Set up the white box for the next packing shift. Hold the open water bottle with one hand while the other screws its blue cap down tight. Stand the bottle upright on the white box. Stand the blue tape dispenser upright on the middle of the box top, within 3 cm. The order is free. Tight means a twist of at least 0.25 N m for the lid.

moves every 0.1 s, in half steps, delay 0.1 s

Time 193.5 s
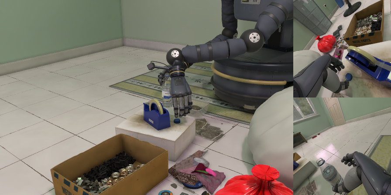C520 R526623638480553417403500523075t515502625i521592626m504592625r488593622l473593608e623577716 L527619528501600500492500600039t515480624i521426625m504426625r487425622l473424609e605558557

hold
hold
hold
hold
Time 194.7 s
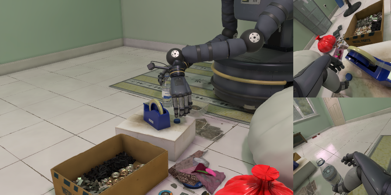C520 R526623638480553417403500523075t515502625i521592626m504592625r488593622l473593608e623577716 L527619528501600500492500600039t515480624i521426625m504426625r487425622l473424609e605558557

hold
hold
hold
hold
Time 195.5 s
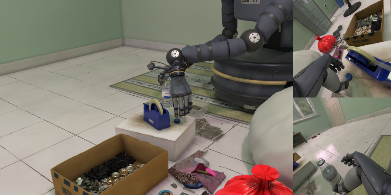C520 R526623638480553417403500523075t515502625i521592626m504592625r488593622l473593608e623577716 L527619528501600500492500600039t515480624i521426625m504426625r487425622l473424609e605558557

hold
hold
hold
hold
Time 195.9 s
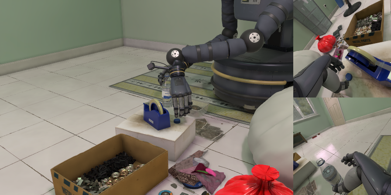C520 R526623638480553417403500523075t515502625i521592626m504592625r488593622l473593608e623577716 L527619528501600500492500600039t515480624i521426625m504426625r487425622l473424609e605558557

hold
hold
hold
hold
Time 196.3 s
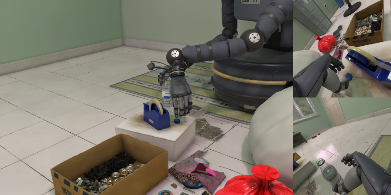C520 R526623638480553417403500523075t515502625i521592626m504592625r488593622l473593608e623577716 L527619528501600500492500600039t515480624i521426625m504426625r487425622l473424609e605558557

hold
hold
hold
hold
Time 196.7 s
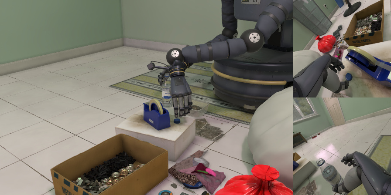C520 R526623638480553417403500523075t515502625i521592626m504592625r488593622l473593608e623577716 L527619528501600500492500600039t515480624i521426625m504426625r487425622l473424609e605558557

hold
hold
hold
hold
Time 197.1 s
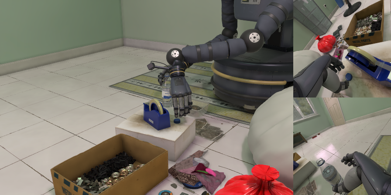C520 R526623638480553417403500523075t515502625i521592626m504592625r488593622l473593608e623577716 L527619528501600500492500600039t515480624i521426625m504426625r487425622l473424609e605558557

hold
hold
hold
hold
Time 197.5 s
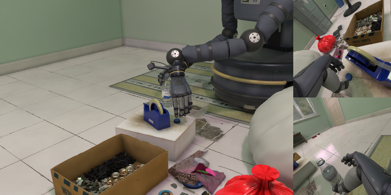C520 R526623638480553417403500523075t515502625i521592626m504592625r488593622l473593608e623577716 L527619528501600500492500600039t515480624i521426625m504426625r487425622l473424609e605558557

hold
hold
hold
hold
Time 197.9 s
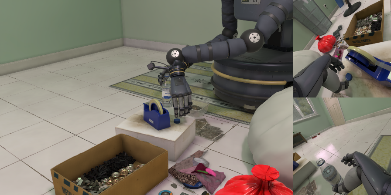C520 R526623638480553417403500523075t515502625i521592626m504592625r488593622l473593608e623577716 L527619528501600500492500600039t515480624i521426625m504426625r487425622l473424609e605558557

hold
hold
hold
hold
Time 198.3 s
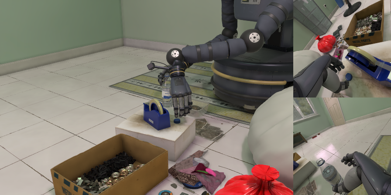C520 R526623638480553417403500523075t515502625i521592626m504592625r488593622l473593608e623577716 L527619528501600500492500600039t515480624i521426625m504426625r487425622l473424609e605558557

hold
hold
hold
hold
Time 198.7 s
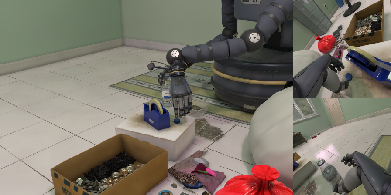C520 R526623638480553417403500523075t515502625i521592626m504592625r488593622l473593608e623577716 L527619528501600500492500600039t515480624i521426625m504426625r487425622l473424609e605558557

hold
hold
hold
hold
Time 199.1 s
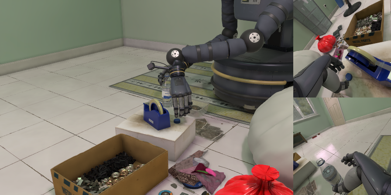C520 R526623638480553417403500523075t515502625i521592626m504592625r488593622l473593608e623577716 L527619528501600500492500600039t515480624i521426625m504426625r487425622l473424609e605558557

hold
hold
hold
hold
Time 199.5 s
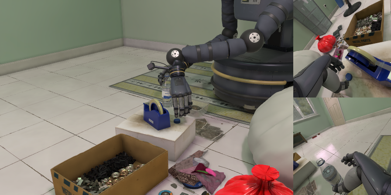C520 R526623638480553417403500523075t515502625i521592626m504592625r488593622l473593608e623577716 L527619528501600500492500600039t515480624i521426625m504426625r487425622l473424609e605558557

hold
hold
hold
hold
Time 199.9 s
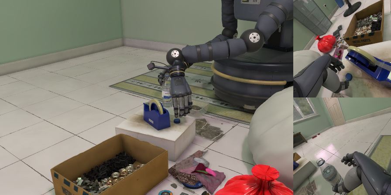C520 R526623638480553417403500523075t515502625i521592626m504592625r488593622l473593608e623577716 L527619528501600500492500600039t515480624i521426625m504426625r487425622l473424609e605558557

hold
hold
hold
hold
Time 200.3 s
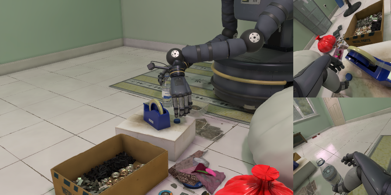C520 R526623638480553417403500523075t515502625i521592626m504592625r488593622l473593608e623577716 L527619528501600500492500600039t515480624i521426625m504426625r487425622l473424609e605558557

hold
hold
hold
hold
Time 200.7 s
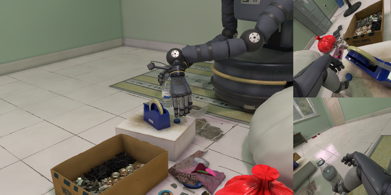C520 R526623638480553417403500523075t515502625i521592626m504592625r488593622l473593608e623577716 L527619528501600500492500600039t515480624i521426625m504426625r487425622l473424609e605558557

hold
hold
hold
hold
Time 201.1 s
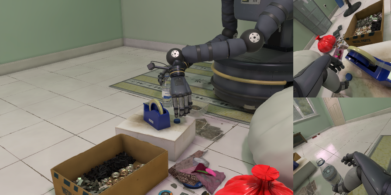C520 R526623638480553417403500523075t515502625i521592626m504592625r488593622l473593608e623577716 L527619528501600500492500600039t515480624i521426625m504426625r487425622l473424609e605558557

hold
hold
hold
hold
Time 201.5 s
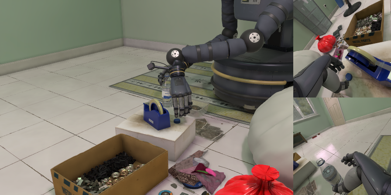C520 R526623638480553417403500523075t515502625i521592626m504592625r488593622l473593608e623577716 L527619528501600500492500600039t515480624i521426625m504426625r487425622l473424609e605558557

hold
hold
hold
hold
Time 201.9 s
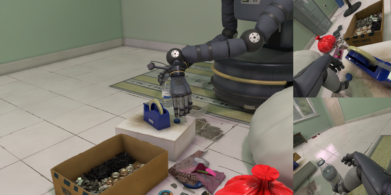C520 R526623638480553417403500523075t515502625i521592626m504592625r488593622l473593608e623577716 L527619528501600500492500600039t515480624i521426625m504426625r487425622l473424609e605558557

hold
hold
hold
hold
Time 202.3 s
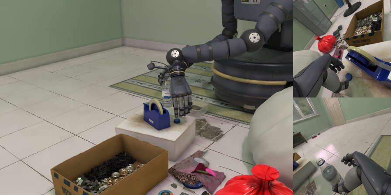C520 R526623638480553417403500523075t515502625i521592626m504592625r488593622l473593608e623577716 L527619528501600500492500600039t515480624i521426625m504426625r487425622l473424609e605558557

hold
hold
hold
hold
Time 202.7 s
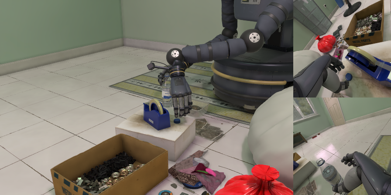C520 R526623638480553417403500523075t515502625i521592626m504592625r488593622l473593608e623577716 L527619528501600500492500600039t515480624i521426625m504426625r487425622l473424609e605558557

hold
hold
hold
hold
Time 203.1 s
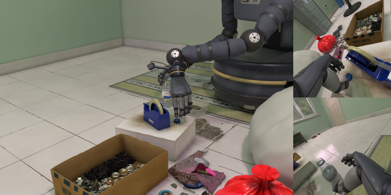C520 R526623638480553417403500523075t515502625i521592626m504592625r488593622l473593608e623577716 L527619528501600500492500600039t515480624i521426625m504426625r487425622l473424609e605558557

hold
hold
hold
hold
